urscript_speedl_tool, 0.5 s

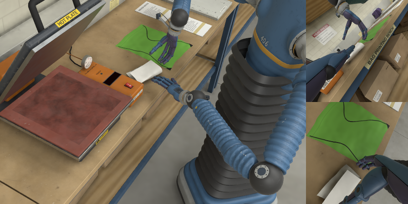R 146 1211 1650, -56 70 -44, 44 70 56, 116, tips 15 -26 139, 23 111 142, 6 111 142, -11 111 138. L 218 1307 1432, -23 92 32, 55 40 -74, 31, tips 62 -120 84, 27 -160 111, 4 -172 117, -18 -163 112. Camera 2157, 7 68 73, 99 -11 0

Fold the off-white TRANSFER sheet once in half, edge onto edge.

speedl(in_tool([0.011, -0.010, 0.054, 0.00, 0.02, -0.05]), a=5) # right
rq_move(0) # right
set_thumb([0.000, 0.000, 0.000]) # right
set_index([0.000, 0.000, 0.000]) # right
set_middle([0.000, 0.000, 0.000]) # right
set_ring([0.000, 0.000, 0.000]) # right
speedl(in_tool([0.000, 0.000, 0.000, 0.00, 0.00, 0.00]), a=5) # left
rq_move(188) # left
set_thumb([0.000, 0.000, 0.000]) # left
set_index([0.000, 0.000, 0.000]) # left
set_middle([0.000, 0.000, 0.000]) # left
set_ring([0.000, 0.000, 0.000]) # left
